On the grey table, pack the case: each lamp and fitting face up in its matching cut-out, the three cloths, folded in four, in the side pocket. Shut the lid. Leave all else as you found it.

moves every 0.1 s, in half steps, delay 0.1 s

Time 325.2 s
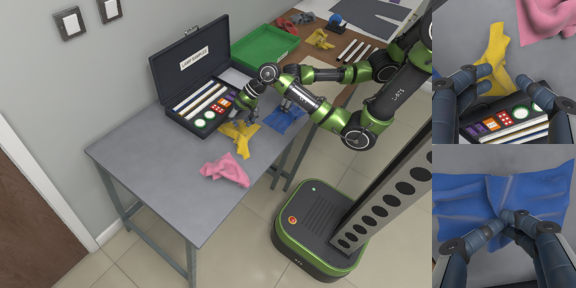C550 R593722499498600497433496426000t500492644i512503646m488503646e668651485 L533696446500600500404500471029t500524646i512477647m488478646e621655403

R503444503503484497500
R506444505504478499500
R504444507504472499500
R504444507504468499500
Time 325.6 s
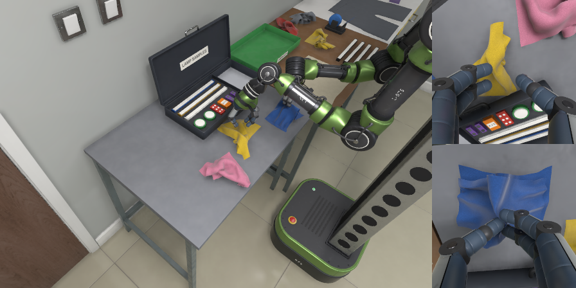C550 R593712499499600498443498418000t500492644i512503646m488503646e670651484 L533696446500600500404500471029t500524646i512477647m488478646e621655403

R505446509502464499500
R503452510502464499500
R501458512502462499500
R500466515502462499500
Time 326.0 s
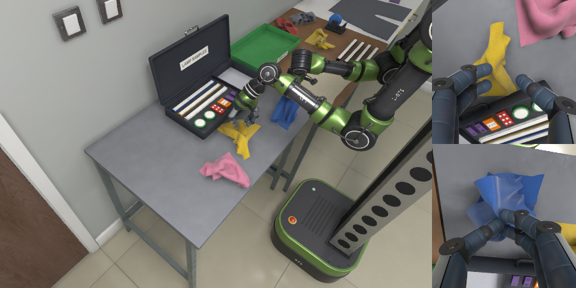C550 R593704501500600499462499408000t500492644i512503646m488503646e673652484 L533696446500600500404500471029t500524646i512477647m488478646e621655403

R501470516500462500500
R499472517500462500500
R499472517501462502500
R499472517501462502500
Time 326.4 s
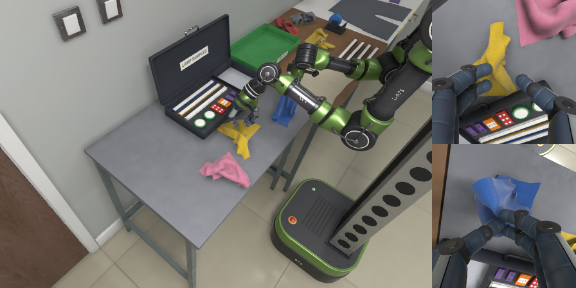C550 R593699504500600499484499401000t500492644i512503646m488503646e676653485 L533696446500600500404500471029t500524646i512477647m488478646e621655403

R499472517501460502500
R499472517500460500500
R499474517500460500500
R497476518501462502500
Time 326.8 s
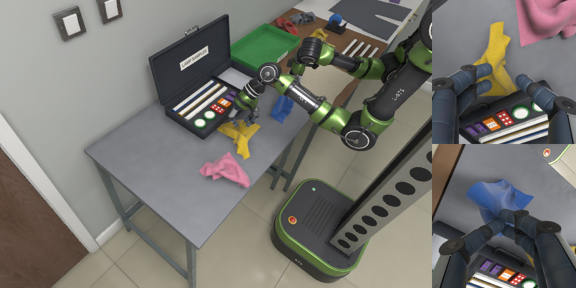C550 R592694507500600499508499400000t500492644i512503646m488503646e679653485 L533696446500600500404500471029t500524646i512477647m488478646e621655403

R495480520501462502500
R492484523501462502500
R489488526501462502500
R485492527501462502500
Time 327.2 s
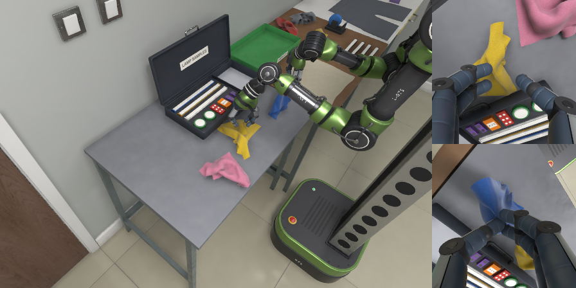C550 R591691511500600499531499405000t500492644i512503646m488503646e680654486 L533696446500600500404500471029t500524646i512477647m488478646e621655403

R485494527501462502500
R485494527501460502500
R486494529501460502500
R488492529501462502500
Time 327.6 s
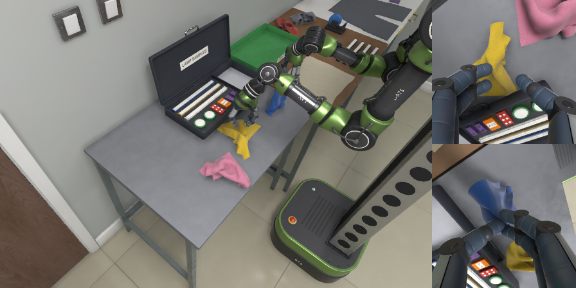C550 R588691516500600499552499415000t500492644i512503646m488503646e680654487 L533696446500600500404500471029t500524646i512477647m488478646e621655403

R488492529501462502500
R487492527500464500500
R486494525500466500500
R489496520501472502500
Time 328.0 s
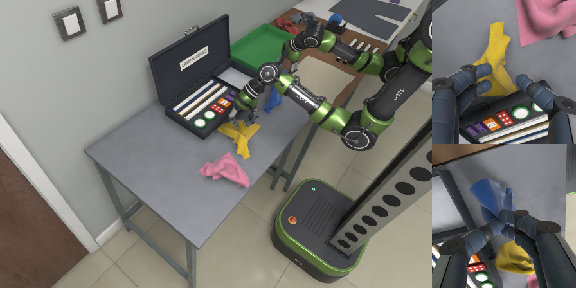C550 R585690521500600499570499428000t500492644i512503646m488503646e679653488 L534696446500600500404500471029t500524646i512477647m488478646e621655403

R494498514501480502500
R498498509
hold
R502498501500498500500
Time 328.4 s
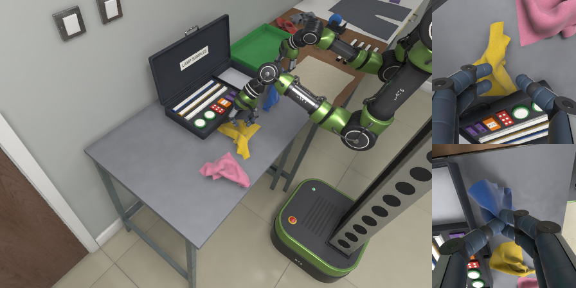C550 R584689523500600499576500435000t500492644i512503646m488503646e679653489 L533696446500600500404500471029t500524646i512477647m488478646e621655403

hold
hold
hold
hold
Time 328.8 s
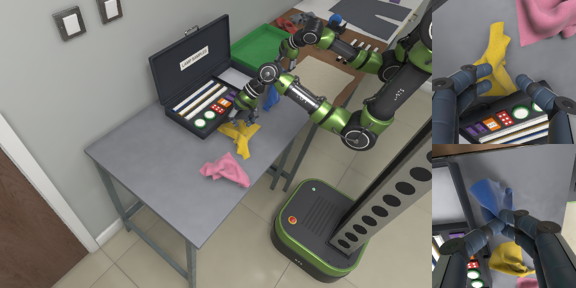C550 R584689523500600499576500435000t500492644i512503646m488503646e679653489 L533696446500600500404500471029t500524646i512477647m488478646e621655403

hold
R503498497
hold
hold
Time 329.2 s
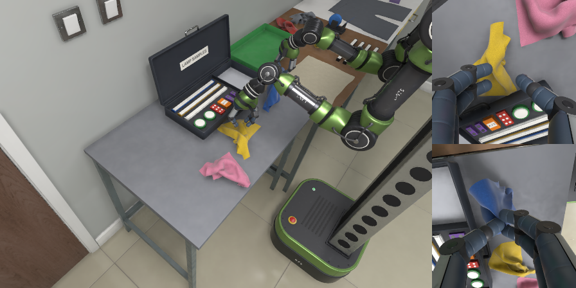C550 R584689523500600499576500435000t500492644i512503646m488503646e679653489 L533696446500600500404500471029t500524646i512477647m488478646e621655403

R504498499
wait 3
L506496505500504500500
L510494514500510500500
L516490527501520502500
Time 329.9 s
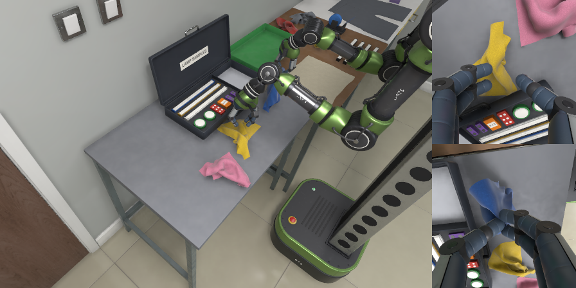C550 R584689523500600499576500435000t500492644i512503646m488503646e679653489 L534695447500600500404500474029t500524646i512477647m488478646e621655403

L523486535501528502500
L527482542500534500500
L529480548500536500500
L531480549500538500500
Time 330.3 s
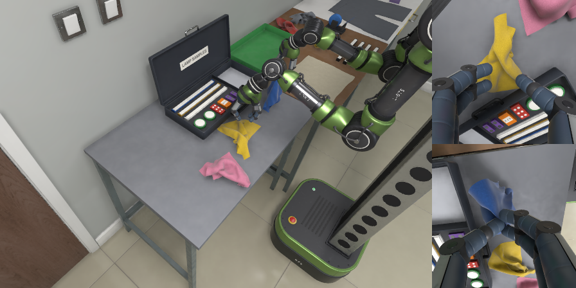C550 R584689523500600499576500435000t500492644i512503646m488503646e679653489 L538693454500600500400500492029t500524646i512477647m488478646e622655403

R502500499 L531480549502538499500
L531480549502538499500
L529480550502538499500
L529480550500538500500
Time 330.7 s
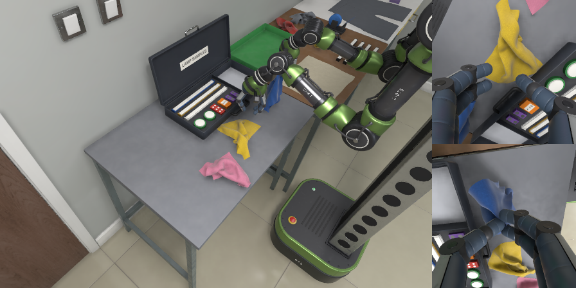C550 R584689523500600499576500435000t500492644i512503646m488503646e679653489 L543690463500600500401500515029t500524646i512477647m488478646e622655403

L529480550500538500500
L531482547500538500500
L528482546502534499500
L523486535502528499500
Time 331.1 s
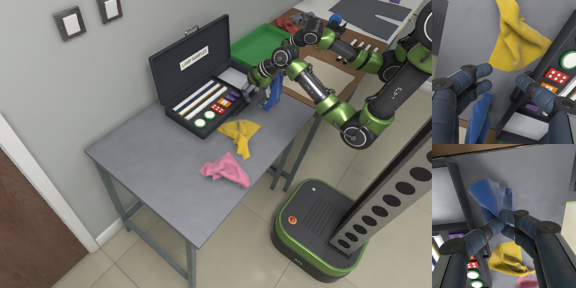C550 R584689523500600499576500435000t500492644i512503646m488503646e679653489 L548687471500600500407500536029t500524646i512477647m488478646e622655405

L516488525502520499500
L510494514
hold
L502498501
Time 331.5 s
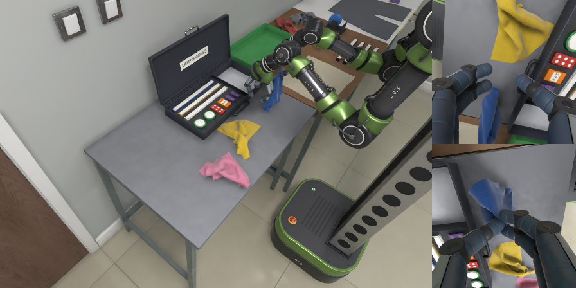C550 R584689523500600499576500435000t500492644i512503646m488503646e679653489 L550686475500600500410500544029t500524646i512477647m488478646e621655405

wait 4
L501498498
hold
hold
hold
R505492496 L507500496501502502500
R510484493 L515502494
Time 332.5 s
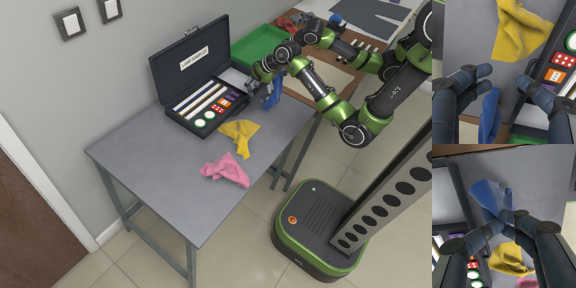C550 R584689523500600499576500435000t500492644i512503646m488503646e679653489 L550685475500600501410500545029t500524646i512477647m488478646e621655405

R517472487 L528506488500506500500
R524462481502500499500 L537508483500506500500
R532458474 L544512479498508501500
R537458468 L548512478498508501500
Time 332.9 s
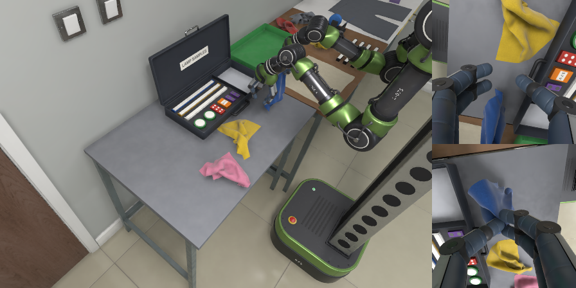C550 R588684520500600500576500435000t500492644i512503646m488503646e682654488 L555687472499600500412499548029t500524646i512477647m488478646e625655401

R545468462 L550512477500510500500
R551480454 L550512479500510500500
R556490448 L548512480500508500500
R558496443 L546510480500508500500
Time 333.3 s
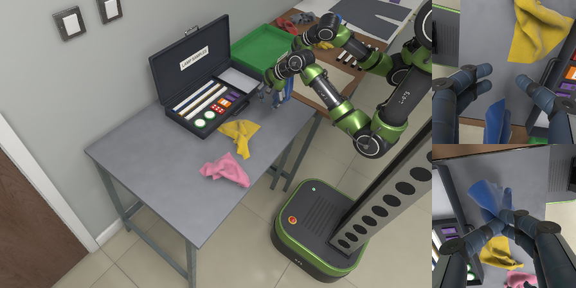C550 R596679512500600500576500435000t500492644i512503646m488503646e689655486 L563689469499600500415499553029t500524646i512477647m488478646e631655394

R560498443 L537508483
R560500443 L528506488500504500500
R552504451
R542510459 L507502496
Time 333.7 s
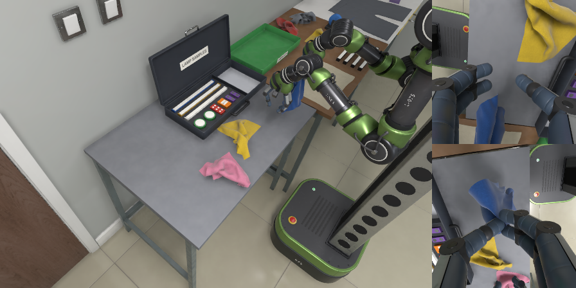C550 R606679503500600500576501435000t500492644i512503646m488503646e700655484 L568691466499600500416499555029t500524646i512477647m488478646e634654390

R528520473
R513528488
R502536499
R493538506
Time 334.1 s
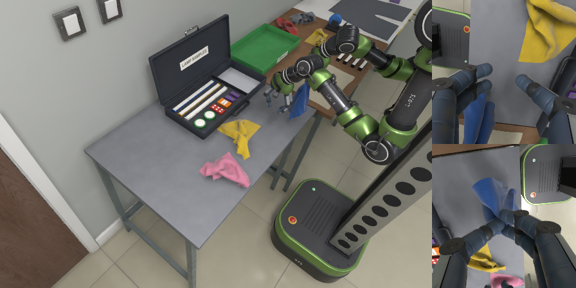C550 R609684500500600500576500435000t500492644i512503646m488503646e704655484 L568691466499600500416500555029t500524646i512477647m488478646e634654389

R487540512
R483538520
R478536525
R477534528
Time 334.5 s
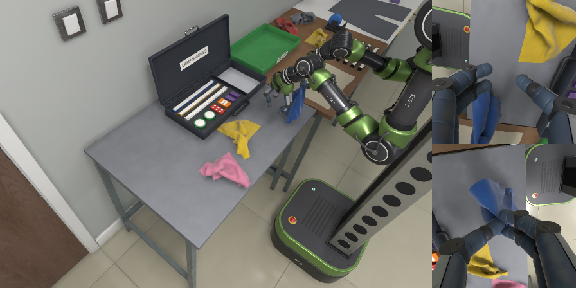C550 R606691503500600500576500435000t500492644i512503646m488503646e703655484 L568691466499600500416500555029t500524646i512477647m488478646e634654389

R475534530
R474534531
R474534531
R475534530
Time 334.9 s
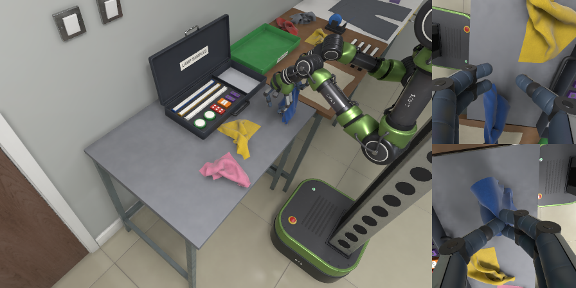C550 R601697508500600500576500435000t500492644i512503646m488503646e699655484 L568691466499600500416500555029t500524646i512477647m488478646e634654389

R475534530
R474534531
R474534531
R474534533
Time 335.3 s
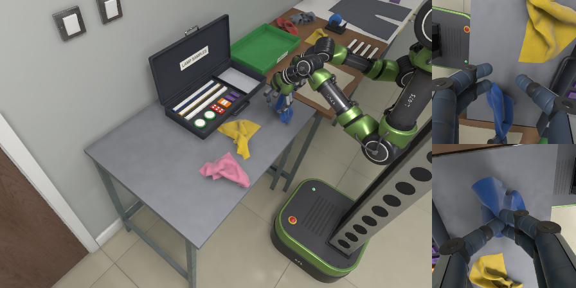C550 R596703514500600500576500435000t500492644i512503646m488503646e694655485 L568691466499600500416499555029t500524646i512477647m488478646e634654389

R474532533
R475532535
R475530535
R475530535
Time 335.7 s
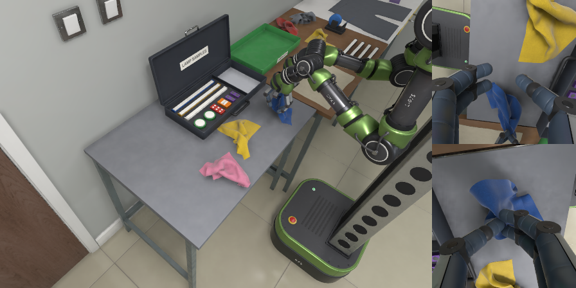C550 R591709520500600500576500435000t500492644i512503646m488503646e688655486 L568691466499600500416500555029t500524646i512477647m488478646e634654389

R473528535
R473530535
R473530535
R475530535
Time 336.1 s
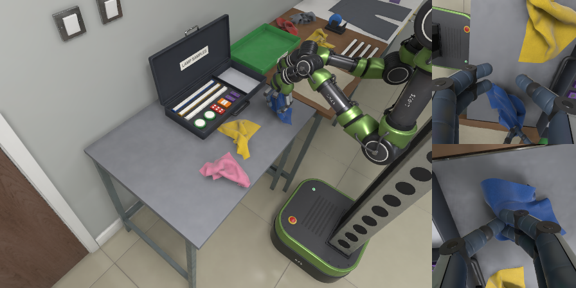C550 R586715526500600500576500435000t500492644i512503646m488503646e682654489 L568691466499600500416500555029t500524646i512477647m488478646e634654389

R476528532
R475524530
R482520524
R487514518
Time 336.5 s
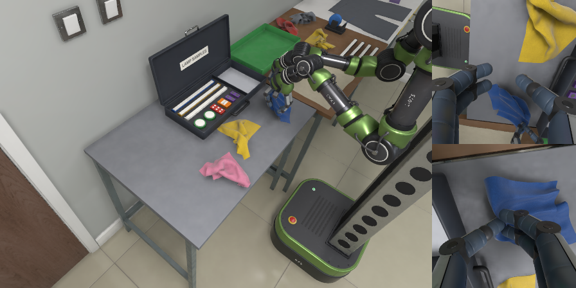C550 R582719531500600500576500435000t500492644i512503646m488503646e676653491 L568691466499600500416500555029t500524646i512477647m488478646e634654389

hold
hold
hold
hold
hold
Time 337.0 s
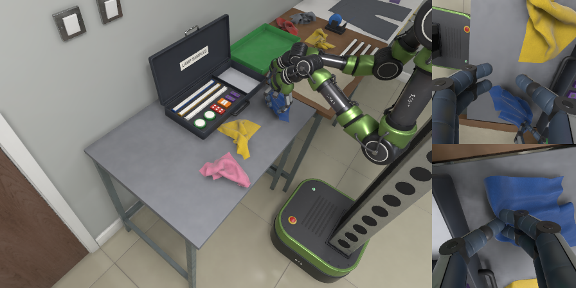C550 R581720533500600500576500435000t500492644i512503646m488503646e675652492 L568691466499600500416500555029t500524646i512477647m488478646e634654389

R500502500
R499504502
R497510505
R497514505
R495520506
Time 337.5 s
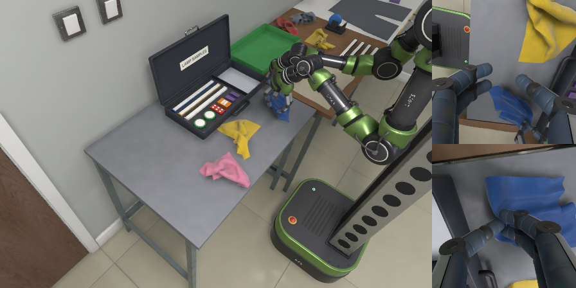C550 R581722533500600500576500435000t500492644i512503646m488503646e674652493 L568691466499600500416500555029t500524646i512477647m488478646e634654389

R495518506
R495516506
R497510505
hold
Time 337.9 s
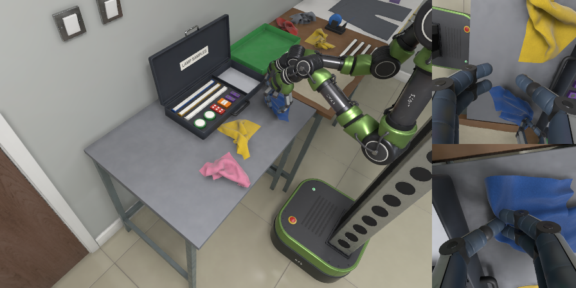C550 R580725534500600500576500435000t500492644i512503646m488503646e672651493 L568691466499600500416500555029t500524646i512477647m488478646e634654389

hold
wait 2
Rt500505497i500498498m500496497
Rt500496500i500508500m500507499
Rt500490502i500514501m500512500
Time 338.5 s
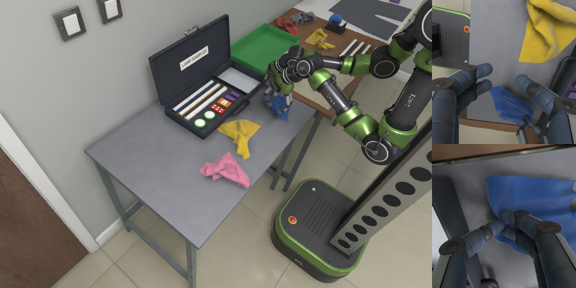C550 R580725535500600500576500435000t500492643i512504645m488504646e672651493 L568691466499600500416500555029t500524646i512477647m488478646e634654389

Rt500488502i500515501m500515501
Ri500510501
Rt500497501m500506501
Rm500502500
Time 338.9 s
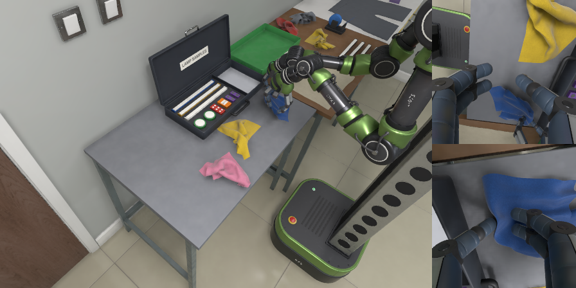C550 R580725535500600500576500435020t500481646i512518646m488518647e672651493 L568691466499600500416500555029t500524646i512477647m488478646e634654389

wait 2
R502492499t500496499i500504500m500504500
R504486499t500493499i500507500m500507500
R506474498
R510464497t500496500
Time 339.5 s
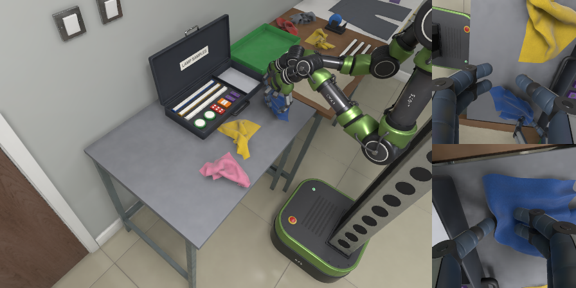C550 R580724535500600500576500435029t500476645i512522646m488522647e673652493 L568691466499600500416500555029t500524646i512477647m488478646e634654389

R515460496
R522464491
R535476485500498500500
R546488480499496498500
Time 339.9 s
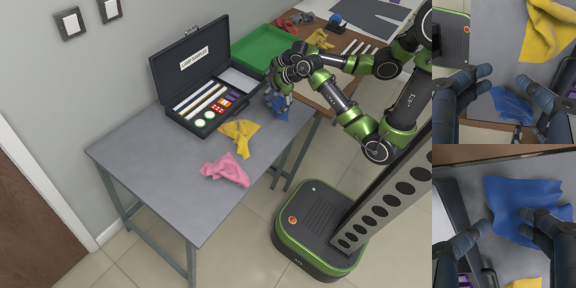C550 R582718534500600500576500435034t500474645i512525646m488525647e677653492 L568691466499600500416500555029t500524646i512477647m488478646e634654389

R553496476
R557498475
R557500475499498498500
R553500476498496499500
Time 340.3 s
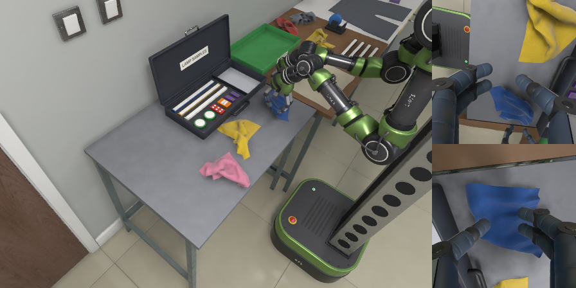C550 R590717530501600500577500436034t500474645i512525646m488525647e684654489 L568691466499600500416500555029t500524646i512477647m488478646e634654389

R542502479
R529502485
R517500493
hold
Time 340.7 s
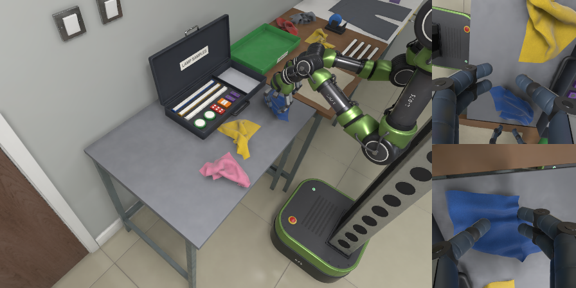C550 R598717527501600499578499438034t500474645i512525646m488525647e692655486 L568691466499600500416500555029t500524646i512477647m488478646e634654389

hold
hold
R502504499
R502508499
R502516499
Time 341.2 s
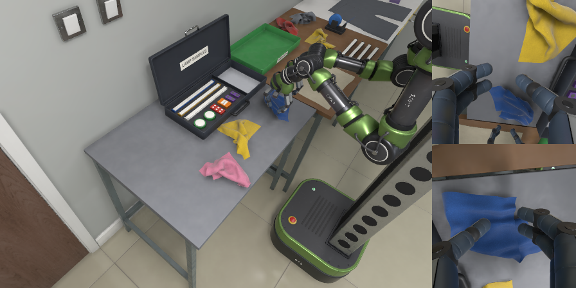C550 R599718527501600499578498438034t500474645i512525646m488525647e692655486 L568691466499600500416500555029t500524646i512477647m488478646e634654389

R500524500
R501532502499500498500
R501536502
R502536501
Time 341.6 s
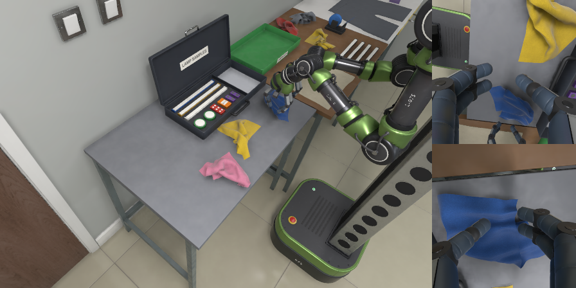C550 R598722527502600499578498438034t500474645i512525646m488525647e691655486 L568691466499600500416500555029t500524646i512477647m488478646e634654389

R502536499
R502534499
R502528499
R502522499
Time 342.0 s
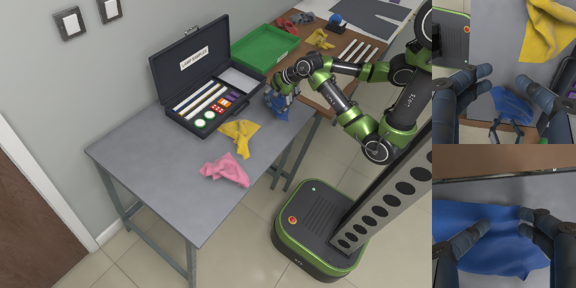C550 R599729527503600498578497438034t500474645i512525646m488525647e690655487 L568691466499600500416500555029t500524646i512477647m488478646e634654389

R502518499
R502512499
R502508499
hold
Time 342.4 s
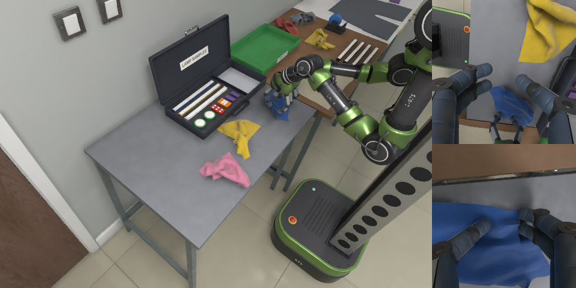C550 R598732527502600499578497438033t500475645i512525646m488525647e690655487 L568691466499600500416500555029t500524646i512477647m488478646e634654389

hold
R504504499499500498500t500502501i500496500m500496500
Rt500503501i500495500m500495500
R504504499497500497500t500503501m500495500
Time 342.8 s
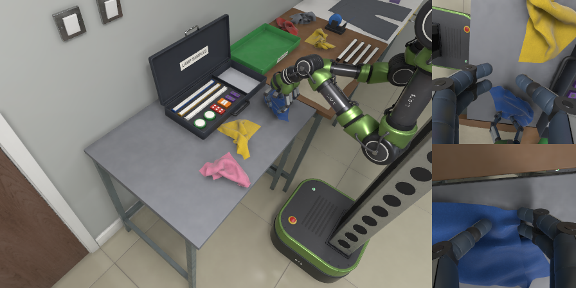C550 R598732527502600499578498438029t500476645i512522646m488522647e690655487 L568691466499600500416500555029t500524646i512477647m488478646e634654390

Rt500504500i500495500m500495500
R503506497496500495500t500504500i500495500m500495500
Rt500504500i500495500m500495500
R503506497496500495500t500504500i500495500m500495500
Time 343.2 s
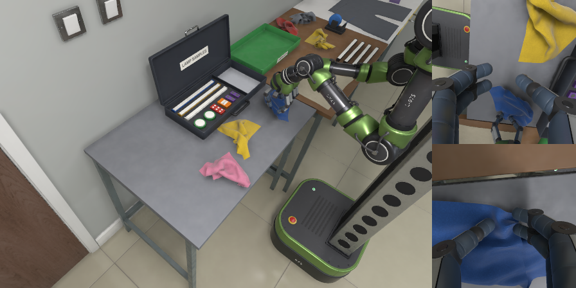C550 R598732527503600498578496438018t500481645i512517646m488517647e688655487 L568691466499600500416499555029t500524646i512477647m488478646e634654389

R506506498496500495500t500503501i500495500m500495500
R506504498496500495500t500503501i500495500m500495500
R506504498496500495500t500503501i500495500m500495500
Rt500504501i500495500m500495500
